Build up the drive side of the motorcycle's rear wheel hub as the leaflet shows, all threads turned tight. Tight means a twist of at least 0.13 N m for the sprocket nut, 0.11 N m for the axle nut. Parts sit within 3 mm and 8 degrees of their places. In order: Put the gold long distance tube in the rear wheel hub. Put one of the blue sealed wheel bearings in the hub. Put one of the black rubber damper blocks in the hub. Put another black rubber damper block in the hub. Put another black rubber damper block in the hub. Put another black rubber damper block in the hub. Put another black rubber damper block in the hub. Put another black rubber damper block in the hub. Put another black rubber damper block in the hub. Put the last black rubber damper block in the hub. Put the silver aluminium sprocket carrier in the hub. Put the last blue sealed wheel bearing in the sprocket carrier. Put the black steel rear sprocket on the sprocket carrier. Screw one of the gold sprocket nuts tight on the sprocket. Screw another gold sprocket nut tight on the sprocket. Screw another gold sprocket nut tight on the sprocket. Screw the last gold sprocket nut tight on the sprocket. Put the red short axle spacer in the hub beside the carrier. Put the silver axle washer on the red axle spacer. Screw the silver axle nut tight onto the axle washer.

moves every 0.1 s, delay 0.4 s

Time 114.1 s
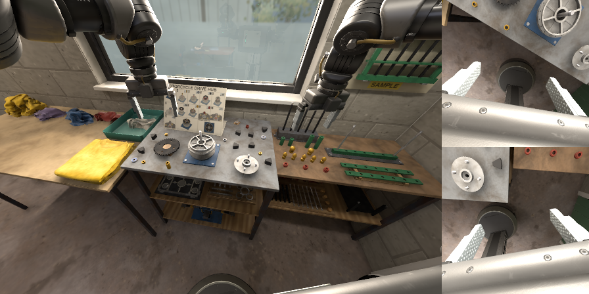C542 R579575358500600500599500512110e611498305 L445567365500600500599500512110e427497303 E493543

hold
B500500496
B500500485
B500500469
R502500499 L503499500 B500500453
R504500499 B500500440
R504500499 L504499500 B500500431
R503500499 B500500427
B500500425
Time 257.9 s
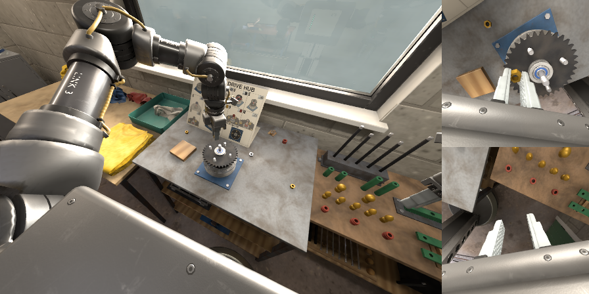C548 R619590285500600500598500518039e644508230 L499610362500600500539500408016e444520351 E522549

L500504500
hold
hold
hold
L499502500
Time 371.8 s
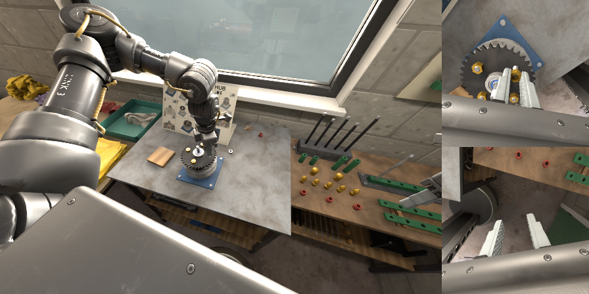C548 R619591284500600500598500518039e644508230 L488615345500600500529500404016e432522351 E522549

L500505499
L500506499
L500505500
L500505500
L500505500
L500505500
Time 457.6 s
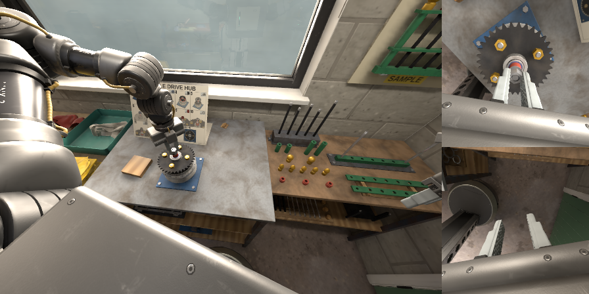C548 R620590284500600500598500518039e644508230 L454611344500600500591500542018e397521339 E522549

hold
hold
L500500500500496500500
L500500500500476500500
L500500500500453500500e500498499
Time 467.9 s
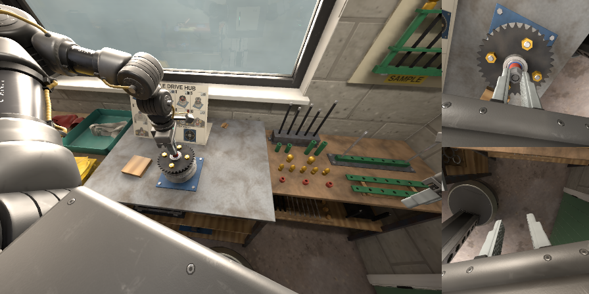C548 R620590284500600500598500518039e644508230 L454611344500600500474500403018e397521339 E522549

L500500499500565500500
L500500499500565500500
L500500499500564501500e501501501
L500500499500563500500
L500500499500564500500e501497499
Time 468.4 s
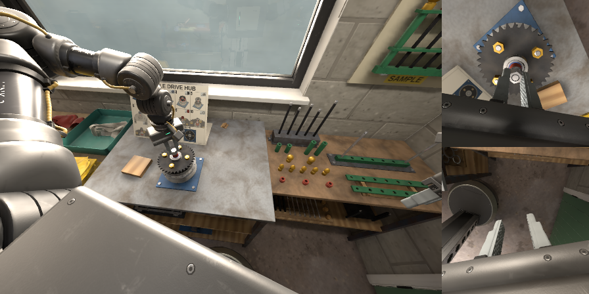C548 R620590284500600500598500518039e644508230 L454612344500600500406500467018e397521339 E522549

L500500499500564500500
L500500499500565500500
L500500499500565500500
L500500500500564500500e501499500
L499500500500564500500
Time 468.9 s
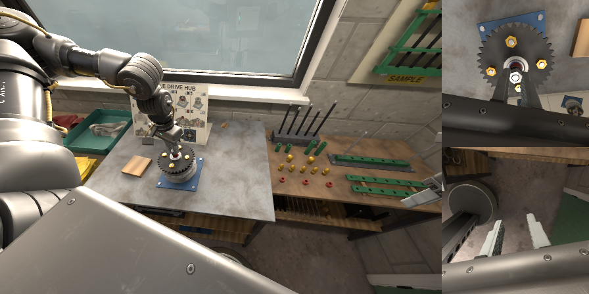C548 R620590284500600500598500518039e644508230 L454611344500600500434500576018e397521339 E522549

L499500500501563500500
L499500500501564500500
L499500500500564500500e501498500
L500500500500564500500
L500500500501564500500
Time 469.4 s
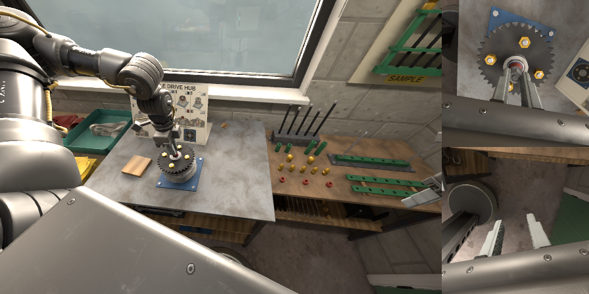C548 R619590285500600500598500518039e644508230 L454611344500600500526500597018e397521339 E522549

L500500500500561500500
L500500500500542500500
L500499500500521500510e500497499
L500499500500506500507
L500499500500501500500
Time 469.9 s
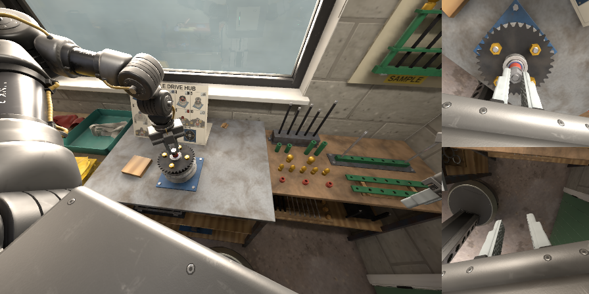C548 R620590284500600500598500518039e644508230 L454612344500600500597500524018e397522340 E522549

hold
L500500500500496500500
L499500500500476500500
L500500500500453500500
L500500500500439500500e500499500
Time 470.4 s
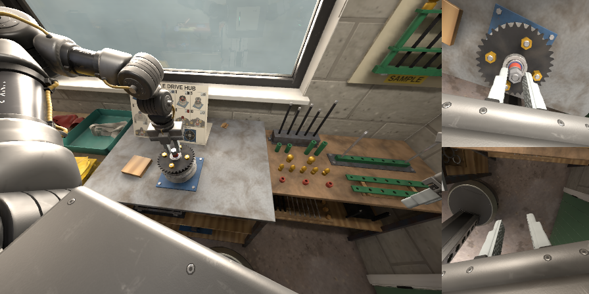C548 R620590284500600500598500518039e644508230 L454611344500600500600500505025e397521339 E522549

L500500500500436500500
L500500500500436500500
L500500499500435500500e500499500
L500500500500436500500
L500500500500436500500
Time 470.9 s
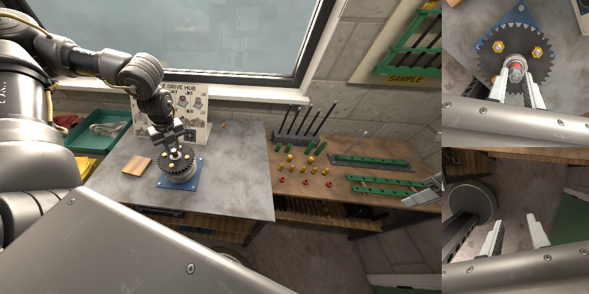C548 R620590285500600500598500518039e644508230 L454611344500600500571500570025e397521339 E522549

L500500500500437500500e500498499
L500500500500436500500
L500500500500435500500
L500500500500436500500
L500500500500437500500e500498500
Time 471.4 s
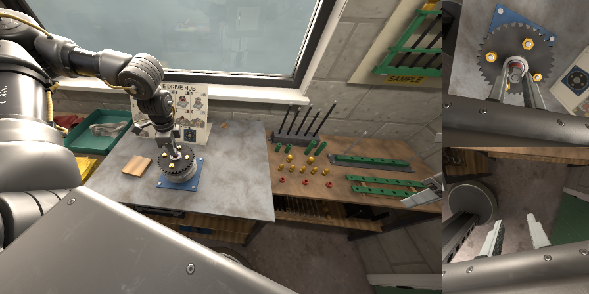C548 R620590284500600500598500518039e644508230 L454612344500600500471500596025e397522339 E522549

L500500500500436500500
L500499500500436500500
L500500499500436500500e500498499
L500500499500436500500
L500500500500436500500
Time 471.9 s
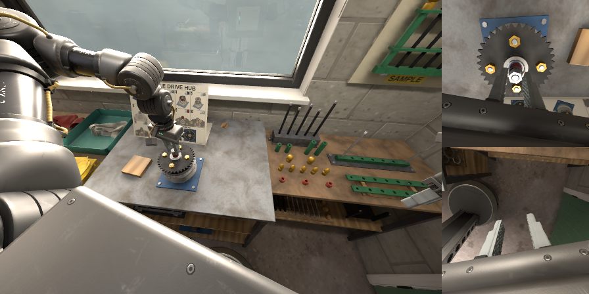C548 R620590285500600500598500518039e644508230 L454612344500600500400500508025e397521339 E522549

L500499500500437500500
L500500500500436500500e501499500
L500500500500436500500
L500500500500436500500
L500500500500436500500e500500501
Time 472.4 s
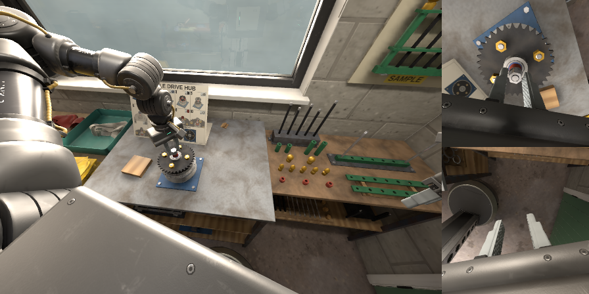C548 R620590284500600500598500518039e644508230 L454611344500600500446500416025e397521339 E522549

L499500500500440500500
L500500500500458500500
L500500499500479500475
hold
hold
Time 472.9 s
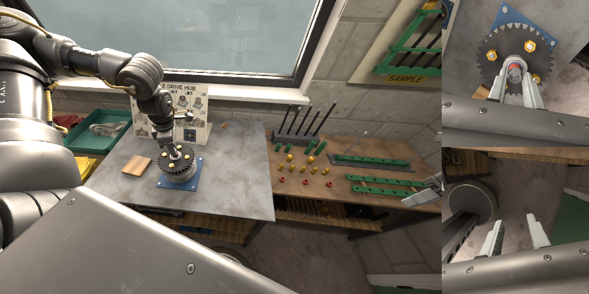C548 R620590285500600500598500518039e644508230 L454612344500600501538501408025e397521339 E522549

hold
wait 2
L500500500500522500500e500497499
L500500500500545500500
L500500500500558500500
L500500500500559500500e500500500
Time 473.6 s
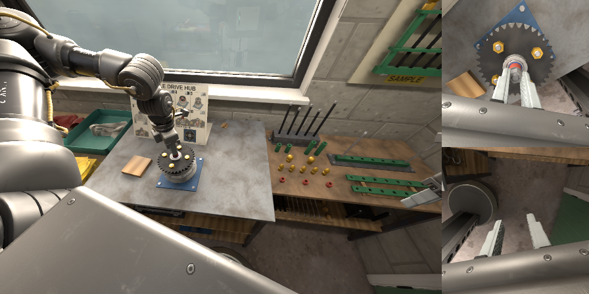C548 R620590284500600500598500518039e644508230 L454612344500600501555501416018e397521339 E522549

L500500500500560500500
L500500500500560500500
L500500500500560500500e501501500
L500500500500560500500
L500500500500559500500
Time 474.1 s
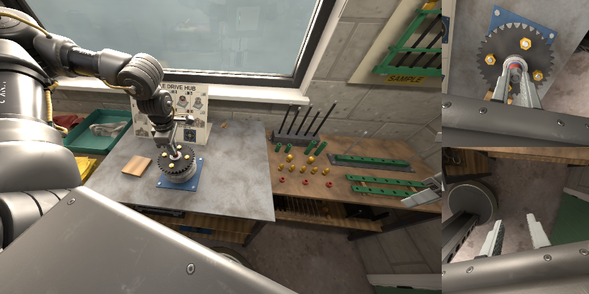C548 R620590284500600500598500518039e644508230 L454612344500600500480500402018e397521339 E522549

L500500499500560500500e501498499
L500500499500560500500
L500500499500560501500
L500500499500560501500
L500500499500560500500e500499500
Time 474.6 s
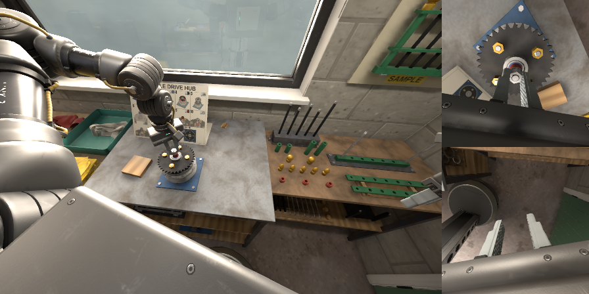C548 R620590284500600500598500518039e644508230 L454612344500600500406500465018e397522339 E522549

L500500500500560500500
L500500500500560500500
L500500500500559500500
L500500500500560500500e500499500
L500500500500560500500
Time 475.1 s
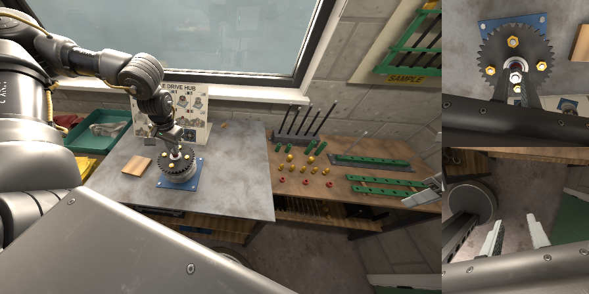C548 R620590284500600500598500518039e644508230 L454612344500600500421500562018e397521339 E522549

L500500500500558500500
L500500500500546500500
L500500500500533500500e500498500
L500500500500524500500
L500499500500521500500
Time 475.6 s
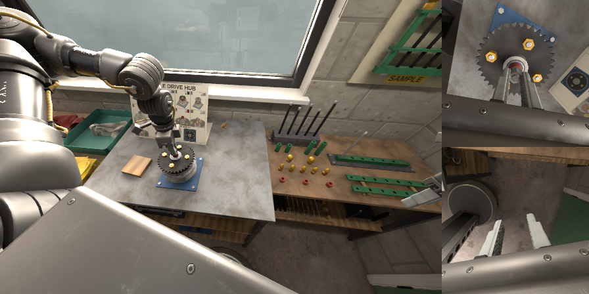C548 R620590284500600500598500518039e644508230 L454612344500600500519500598018e397522340 E522549

L500499500500514500500
L500500500500500500500
hold
hold
hold
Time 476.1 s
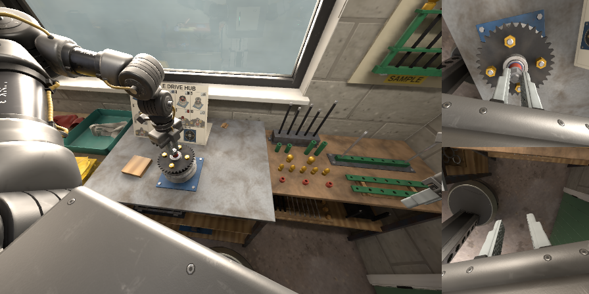C548 R620590284500600500598500518039e644508230 L454612344500600500556500583019e397522340 E522549

hold
L500500500500500500510
L500500500500500500507
hold
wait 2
L500495500
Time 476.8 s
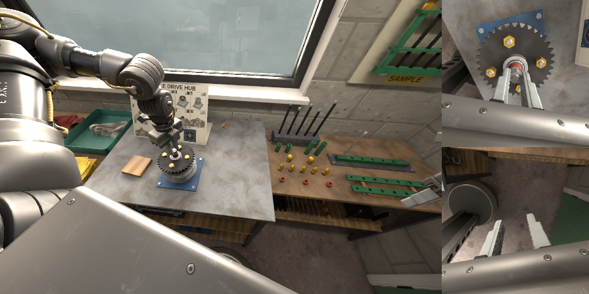C548 R620590284500600500598500518039e644508230 L454612344500600500554500584021e397522340 E522549

L499486500500500500513
L493476505
L484470513e483485483
L475468520e479481478
L470468524e479484478
L468470525e482486479
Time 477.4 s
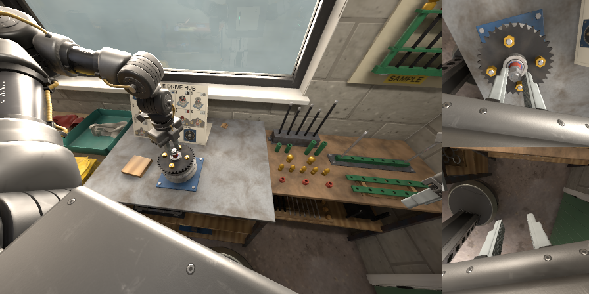C548 R620590284500600500598500518039e644508230 L454608344500600500554500584025e396519338 E522549

L469473525e486487482
L473480522e491490487
L481489516
L488497510
hold
